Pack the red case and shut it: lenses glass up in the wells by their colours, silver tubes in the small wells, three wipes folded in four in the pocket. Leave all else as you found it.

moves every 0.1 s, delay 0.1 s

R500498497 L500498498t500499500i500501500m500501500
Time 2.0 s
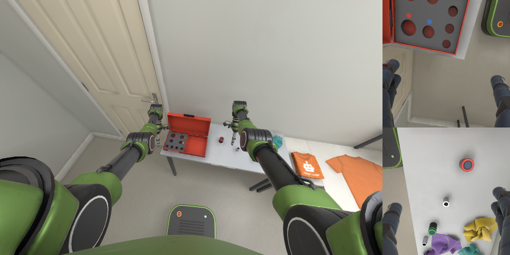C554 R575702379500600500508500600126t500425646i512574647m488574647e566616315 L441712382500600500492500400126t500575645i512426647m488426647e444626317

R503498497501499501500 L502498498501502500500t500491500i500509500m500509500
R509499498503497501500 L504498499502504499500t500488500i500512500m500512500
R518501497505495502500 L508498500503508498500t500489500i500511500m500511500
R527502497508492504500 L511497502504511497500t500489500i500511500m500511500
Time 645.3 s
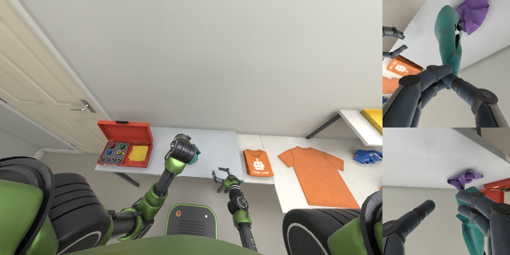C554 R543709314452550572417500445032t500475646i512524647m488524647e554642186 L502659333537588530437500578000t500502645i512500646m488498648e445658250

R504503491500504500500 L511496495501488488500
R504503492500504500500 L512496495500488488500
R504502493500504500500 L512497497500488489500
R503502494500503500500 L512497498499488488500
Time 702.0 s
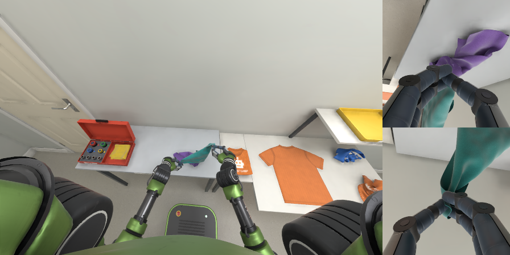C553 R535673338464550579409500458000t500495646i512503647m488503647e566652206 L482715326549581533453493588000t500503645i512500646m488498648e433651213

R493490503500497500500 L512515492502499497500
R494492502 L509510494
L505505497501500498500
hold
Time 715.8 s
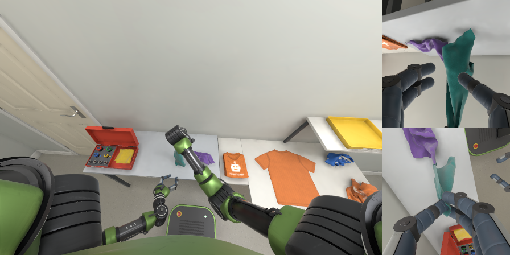C553 R483678350490599501469498405000t500495646i512502647m488503647e535649269 L470718310542550575413500549032t500525645i512476646m488476646e399640229

hold
hold
R502499498 L501499498
hold
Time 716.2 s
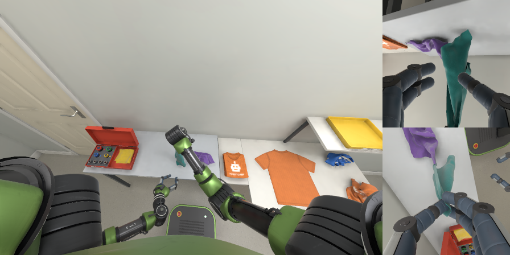C553 R483678350490599501469498405000t500495646i512502647m488503647e535649269 L470718310542550575413500549032t500525645i512476646m488476646e399639229

hold
hold
hold
hold
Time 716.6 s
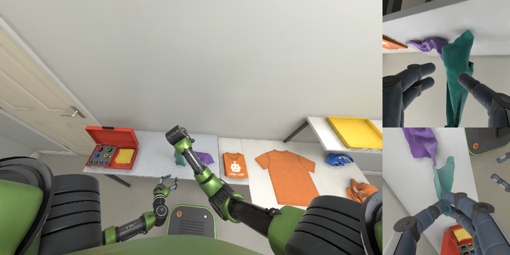C553 R483678350490599501469498405000t500495646i512502647m488503647e535649268 L470718310542550575413500549032t500525645i512476646m488476646e399639229

hold
hold
hold
hold
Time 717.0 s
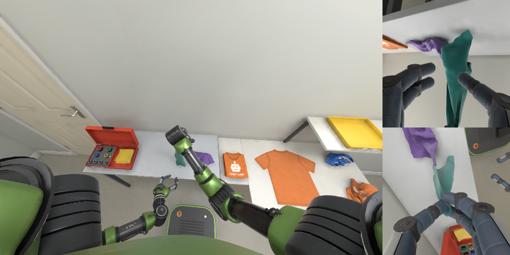C553 R483678350490599501469498405000t500495646i512502647m488503647e535649268 L470718310542550575413500549032t500525645i512476646m488476646e399639229

hold
hold
hold
hold
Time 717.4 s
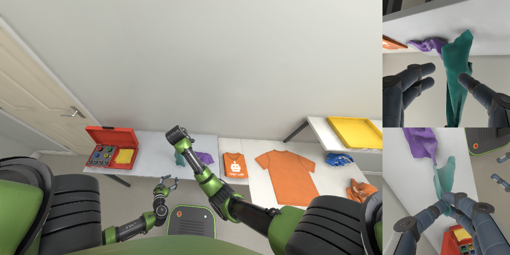C553 R483678350490599501469498405000t500495646i512502647m488503647e535649268 L470718310542550575413500549032t500525645i512476646m488476646e399639229

hold
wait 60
R502499499 B500501500
R504499499 B500502500
R505499498 L501499499 B500504500
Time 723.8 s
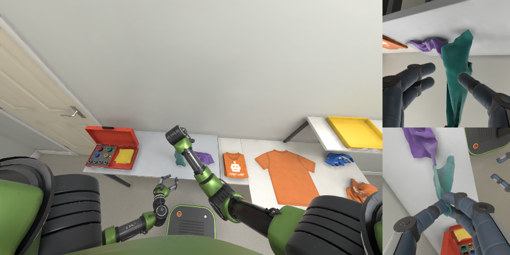C553 R483678350489599501469498405000t500495646i512502647m488503647e534649268 L469718310542550575413500549032t500525645i512476646m488476646e398639229

R506499498 B500505500
R507499498 B500506500
R509499498 B500507500
R511500498 B500509500
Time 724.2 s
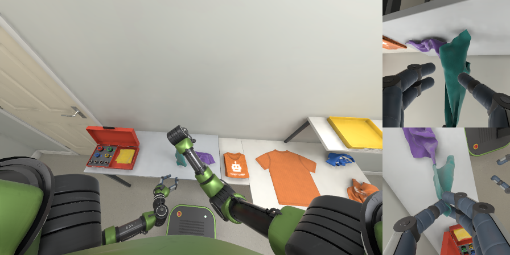C553 R484677350489599501469498405000t500495646i512503647m488503647e535650268 L469718310542550575413500549032t500525645i512476646m488476646e397639229

R512500498 B500510500
R513499498 B500511500
R515499497 B500512500
R516499497 B500513500
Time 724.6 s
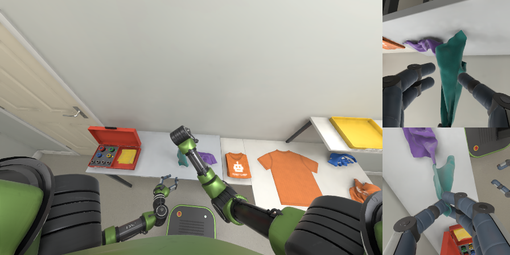C554 R487681345489599501470498405000t500495646i512503647m488503647e536654262 L468721305542550576412500548032t500525645i512476646m488476646e397643224

R517499497 B500513500
R518500497 B500514500
R519499498 B500515501
R519499498 B500516501
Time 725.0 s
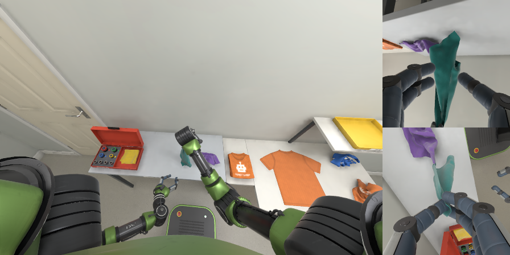C555 R492682341489599501469498405000t500495646i512503647m488503647e537657256 L466723302542550575413500549032t500525645i512476646m488476646e394644222

R519499497 B500516500
R520500497 B500516500
R521500497 B500517500
R521499497 B500517500
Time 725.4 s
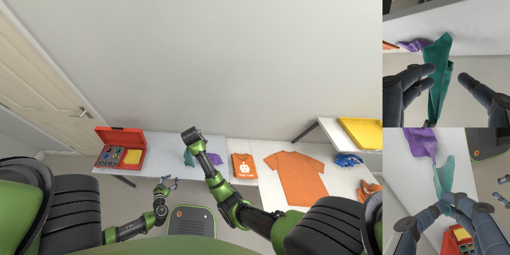C554 R499680344489599501470498405000t500495646i512503647m488503647e543655259 L468721306541550576412500547032t500525645i512476646m488476646e398642224

R521499497 B500517500
R520499497 B500517500
R521500497 B500516500
R520500497 B500516500
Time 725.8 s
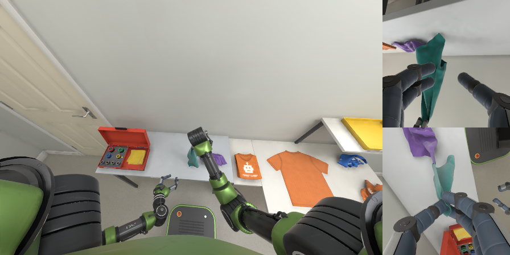C554 R506680343489599501470498405000t500495646i512503647m488503647e545656255 L467720305542550576412500548032t500525645i512476646m488476646e396642224

R520499497 B500516500
R520500497 B500516500
R519499497 B500514501
R518499498 B500514501
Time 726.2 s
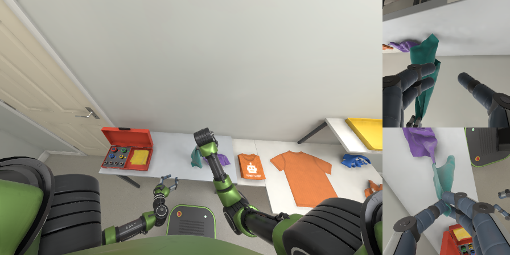C554 R515683347489599501470498405000t500495646i512503647m488503647e549660257 L469724310542550576412500548032t500525645i512476646m488476646e398645229

R517499498 B500513500
R516500497 B500512500
R515500497 B500511500
R514500498 B500511500
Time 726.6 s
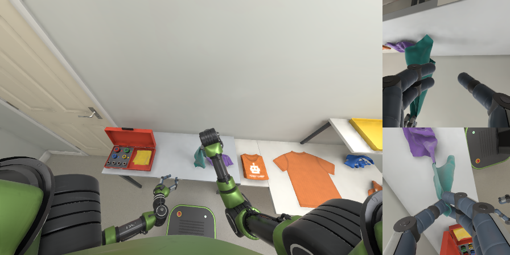C554 R518680343489599501470498405000t500495646i512503647m488503647e549658251 L467721306541550576412500548032t500525645i512476646m488476646e396642224

R512499498 B500509500
R510499498 B500508500
R509499498 B500507500
R508499498 B500506500
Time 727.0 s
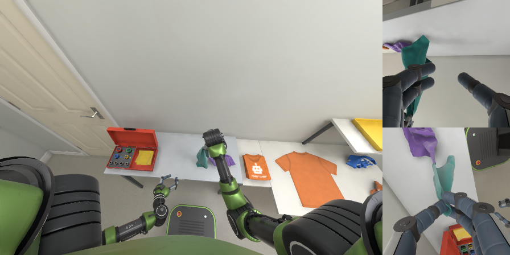C554 R525678348489599501470498405000t500495646i512503647m488503647e553656255 L470719311542550576412500548032t500525645i512476646m488476646e399640230

R507500498 B500504500
B500503500
R504500499
R502499499
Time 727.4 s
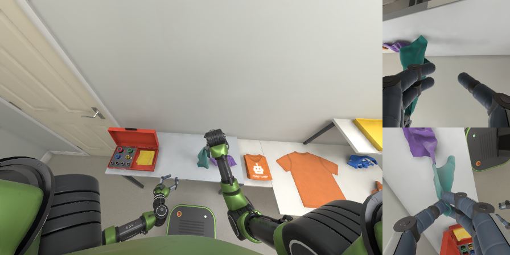C553 R527678346489599501471498404000t500495646i512503647m488503647e554656253 L470719309541550576412500547032t500525645i512476646m488476646e401640227

hold
hold
hold
hold
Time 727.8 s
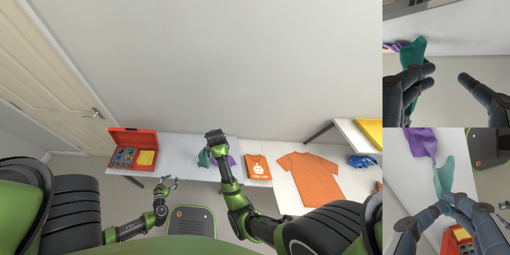C553 R527678346489599501471498404000t500495646i512503647m488503647e554656253 L470719309541550576412500547032t500525645i512476646m488476646e400640227

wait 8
L504500502500502500500
L509501506500503500500
L515502510500506500500
L519503513500508501500
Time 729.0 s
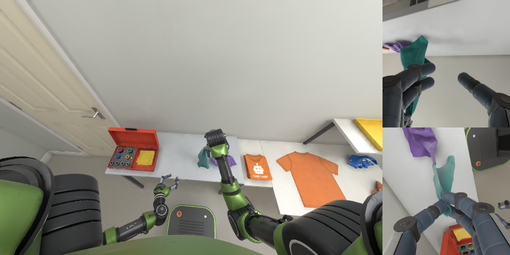C553 R527678346490599501471498404000t500495646i512503647m488503647e554656253 L471719310542550575413500549032t500525645i512476646m488476646e402641225

L523504517500510501500
L526504520499510501500
L526505521499511500500
L527505521499511500500
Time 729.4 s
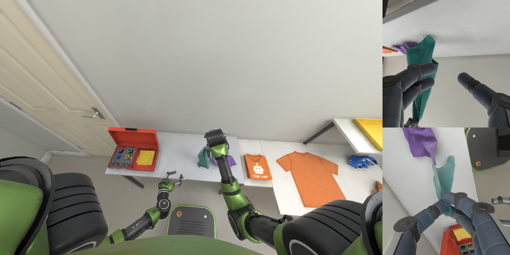C553 R527678346489599501471498404000t500495646i512503647m488503647e554656253 L480721317551551569419500559032t500525645i512476646m488476646e415645219

L527505521500511500500
L527505521500512501500
L527505521499512501500
L526504520499511501500
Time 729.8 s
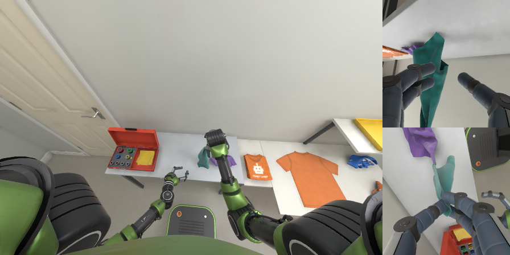C553 R527678346489599501471498404000t500495646i512503647m488503647e554656253 L490723325560552561429500570032t500525645i512476646m488476646e426649221

L524503518500510501500
L521503516500509500500
L516503512500507500500
L511502508499505500500
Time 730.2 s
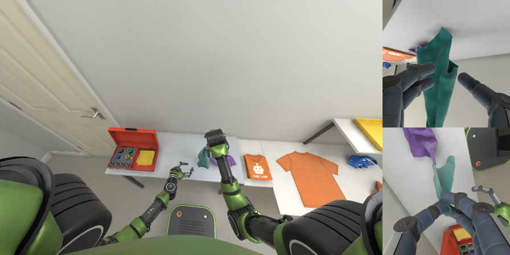C553 R527678346489599501471498404000t500495646i512503647m488503647e554656253 L499725332567552553438500578032t500525645i512476646m488476646e432652226

L506501503
hold
L501499499
hold
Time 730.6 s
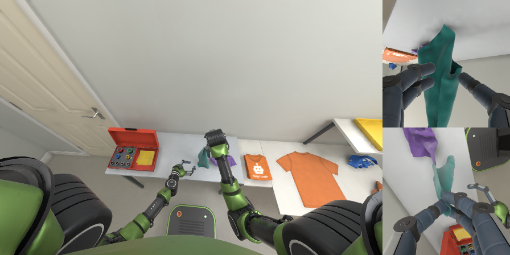C553 R527678346489599501471498404000t500495646i512503647m488503647e554656253 L501725333568553550440500580032t500525645i512476646m488476646e433653227

hold
hold
hold
hold
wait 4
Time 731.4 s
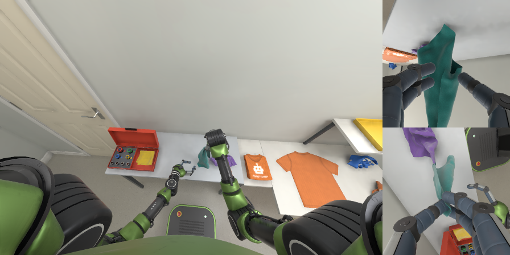C553 R527678346489599501471498404000t500495646i512503647m488503647e554656253 L501725333568553550440500580032t500525645i512476646m488476646e433653227

hold
hold
hold
hold
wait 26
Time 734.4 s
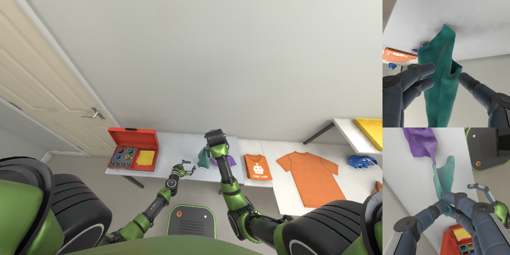C553 R527678346489599501471498404000t500495646i512503647m488503647e554656253 L501725333568553550440500580032t500525645i512476646m488476646e433653227

hold
hold
hold
hold
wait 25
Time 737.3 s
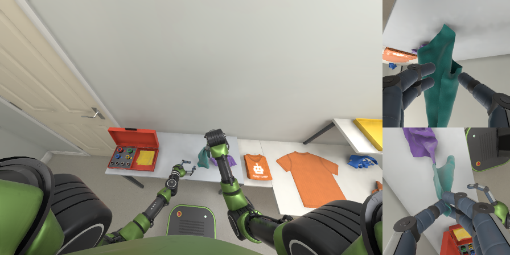C553 R527678346489599501471498404000t500495646i512503647m488503647e554656253 L501725333568553550440500580032t500525645i512476646m488476646e433653227

hold
hold
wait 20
R499501499500499500500 L497501499501499500500
R497504499500498500500 L494503498501498500500
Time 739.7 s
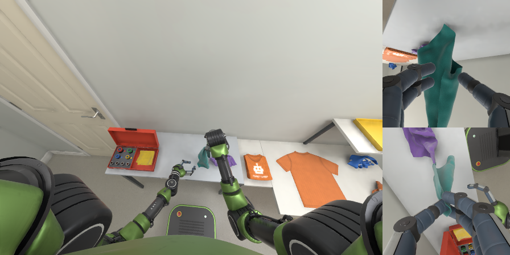C553 R527678346489599501471498404000t500495646i512503647m488503647e554656253 L501725333568553550440500580032t500525645i512476646m488476646e433653227

R495507499501497501500 L489506497500497500500
R493509499501496501500 L486507496500495500500
R492511499501495501500 L483509496500494500500
R491513499501494501500 L481510495500494500500
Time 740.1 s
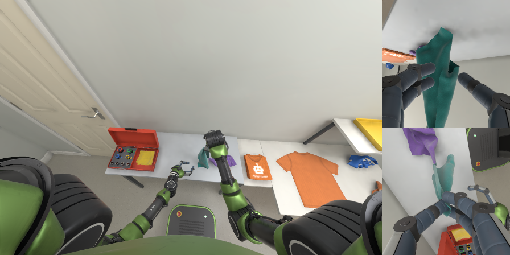C553 R525681346489599501475498403000t500496646i512503647m488503647e554656252 L497727332566553554437500578032t500525645i512476646m488476646e433652226

R490514500501494501500 L480511495500494500500
R489514500501493502500 L480511495500493500500
R487513500501493502500 L480511496500493500500
R485513499501492502500 L480511496500493500500
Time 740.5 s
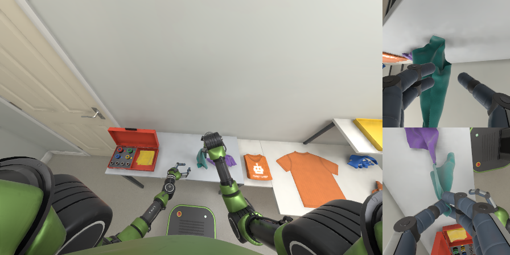C553 R522686346487599501482498402000t500496646i512502647m488503647e554656251 L489731331562553559431500572032t500525645i512476646m488476646e433652224

R482511500502493503500 L483509497
R480510500502493503500 L486508497
R479507500502493504500 L490506498
R478505500502493503500 L492505499
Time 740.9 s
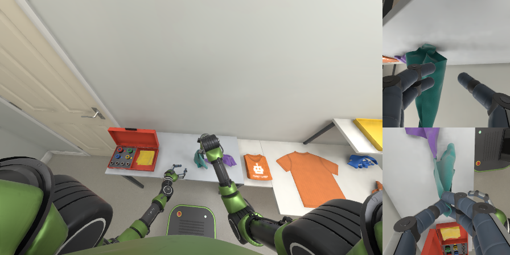C553 R516690346484599501490499400000t500496645i512502647m488503647e554656251 L484734331559553561428501569032t500525645i512476646m488476646e434652223

R480503500501494503500 L494504499
R483503500501495503500 L495503500
R487502500501496503500 L496502500
R490501500501497502500
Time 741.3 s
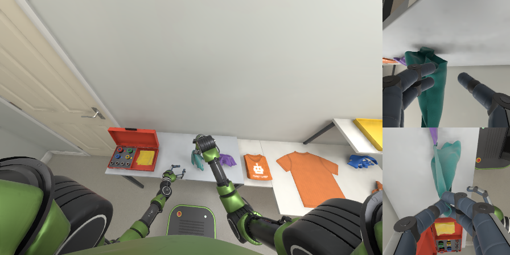C553 R508692347481598501499501400000t500496645i512502647m488503647e553656252 L481736331559553561427501569032t500525645i512476646m488476646e437652222

L499500499
hold
hold
hold
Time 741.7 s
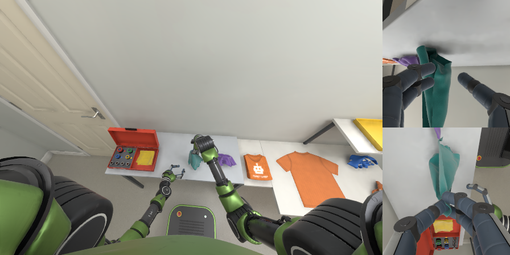C553 R506692347479598501501501400000t500496645i512502647m488503647e553656252 L481737331559553561427501569032t500525645i512476646m488476646e437652222

hold
hold
hold
hold
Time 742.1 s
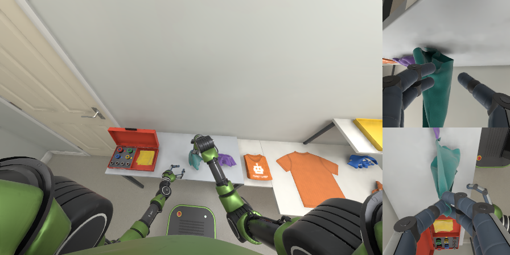C553 R506692347479598501500501400000t500496645i512502647m488503647e553656252 L481737331559553561427501569032t500525645i512476646m488476646e437652222

hold
hold
hold
hold
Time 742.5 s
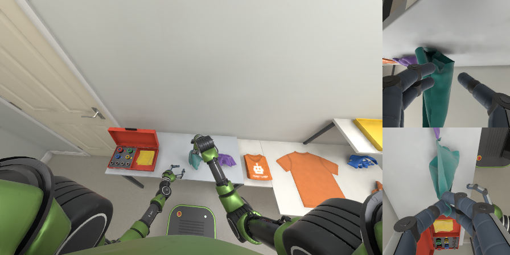C553 R506692347479598501500501400000t500496645i512502647m488503647e553656252 L481737331559553561427501569032t500525645i512476646m488476646e437652222

hold
hold
hold
hold
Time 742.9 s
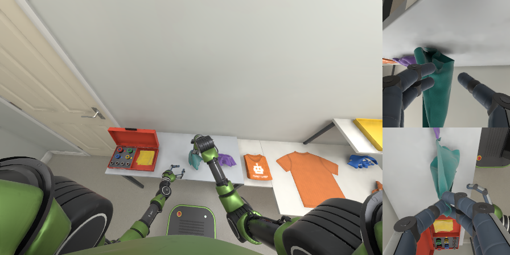C553 R506692347479598501500501400000t500496645i512502647m488503647e553656252 L481737331559553561427501569032t500525645i512476646m488476646e437652222

hold
hold
hold
hold
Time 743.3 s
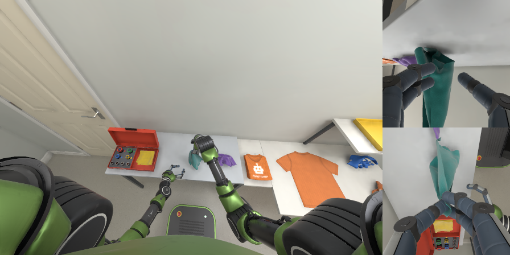C553 R506692347479598501500501400000t500496645i512502647m488503647e553656252 L481737331559553561427501569032t500525645i512476646m488476646e437652222

hold
hold
hold
hold
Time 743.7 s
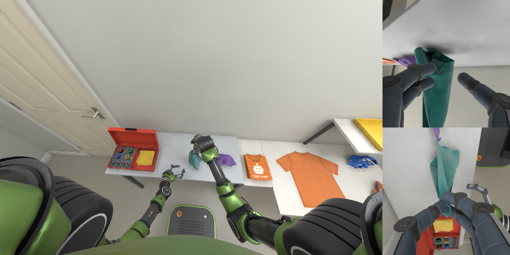C553 R506692347479598501500501400000t500496645i512502647m488503647e553656252 L481737331559553561427501569032t500525645i512476646m488476646e437652222

hold
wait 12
L505499500501497500500t500499500i500501500
L510500500502494499500t500495498i500504499m500503499
L516501500503491498500t500498500i500502500m500501500
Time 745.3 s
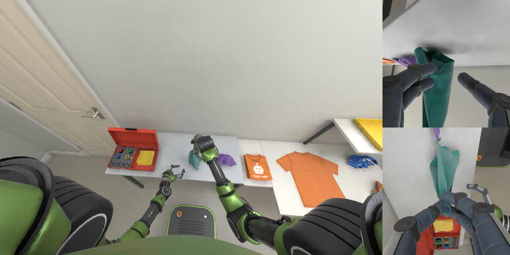C553 R506692347479598501500501400000t500496645i512503647m488503647e553656252 L481736331558553562427500568032t500525645i512476646m488476646e436652223

L519502501503489498500t500494498i500505499m500505499
L521502501504488498500t500502501i500498501m500500501
L522502501504488498500
L522502500504488497500
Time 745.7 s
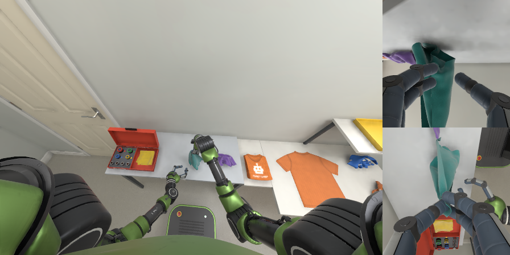C553 R506692347479598501500501400000t500496645i512503647m488503647e553656252 L488737332550548572418499557026t500522645i512479646m488478646e432654234

L522501501503489497500i500499500
L518501500503490498500
L514500500502493499500
L508500500501496499500
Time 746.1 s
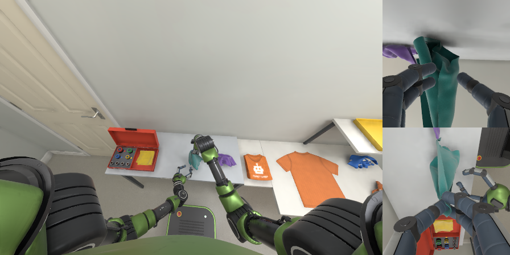C553 R506692347479598501500501400000t500496645i512503647m488503647e553656252 L495738332541543581411500545030t500524645i512477647m488477647e437656243

hold
L501500499
hold
hold
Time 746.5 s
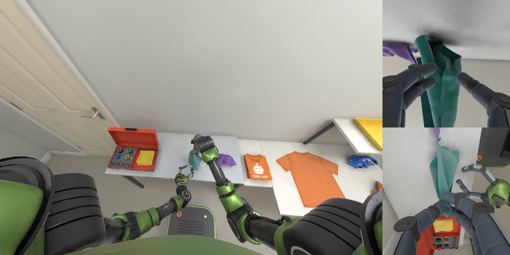C553 R506692347479598501500501400000t500496645i512503647m488503647e553656252 L496738332539542582410500543030t500524645i512477647m488477647e437656244

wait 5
L500500500500499500500t500498500i500502500m500502500
L501501501500497500500t500493498i500506498m500506498
L502503503500496500500t500497499i500503499m500502499
L502505504500495500500t500500501i500500501m500499500
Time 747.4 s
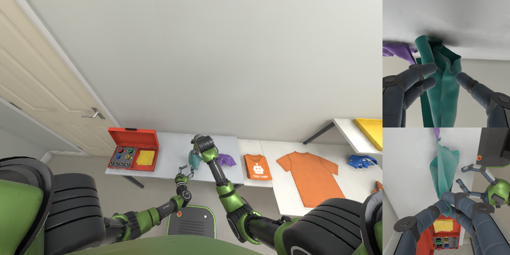C553 R506692347479598501500501400000t500496645i512503647m488503647e553656252 L496738333538542582409501541023t500520644i512480646m488481646e439656245

L502506505500494500500i500498501m500498501
L502506505500493500500t500502501
L502506506500493501500
L502505507500494500500
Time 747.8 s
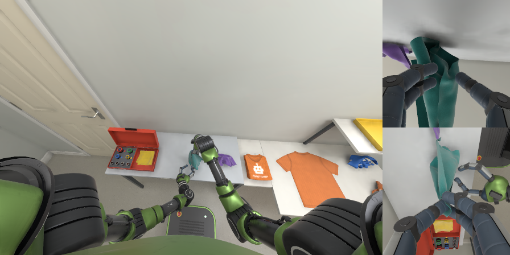C553 R506692347479598501500501400000t500496645i512503647m488503647e553656252 L497740335532542585406501535026t500522646i512479647m488479646e443657247

L502503508500496500500
L502502508
L502501509
L502501509
